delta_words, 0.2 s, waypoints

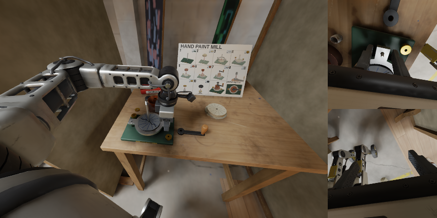R 441 257 -35, 0 100 0, 91 0 -42, 110. L 14 363 306, 0 100 0, -11 0 -99, 42. Base. Head 25 42. Camera 412, 0 67 74, 100 0 0

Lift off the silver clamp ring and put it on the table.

L up 1 tipaway 0 close 21 B500500500 E500500
